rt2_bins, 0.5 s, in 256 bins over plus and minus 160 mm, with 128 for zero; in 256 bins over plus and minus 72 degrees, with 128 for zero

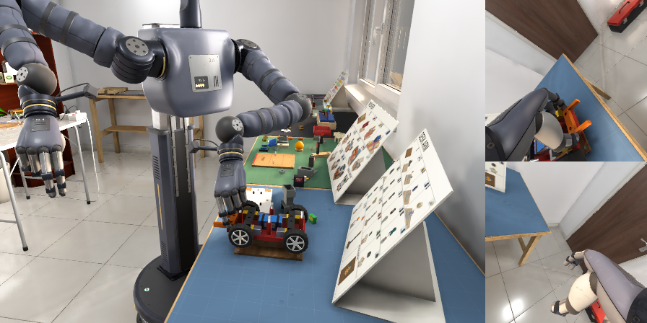R 280 -521 952, 0 0 -100, 94 -34 0, 76, tips 15 1 125, 24 92 125, 6 92 126, -10 40 66, -21 39 60. L 460 -204 818, 16 13 -98, -58 81 1, 33, tips 16 -14 124, 16 -78 125, 6 -45 63, -10 -43 56, -22 -42 51. Base. Camera 996 -687 1216, -68 66 -33, 70 72 0

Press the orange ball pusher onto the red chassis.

0 128 128 128 128 128 128 54 128 128 128 128 128 128 128 128 128 128 128 128 128 128 128 128 128 128 128 128 128 167 125 157 135 125 99 136 128 128 128 128 128 128 128 128 128 128 128 128
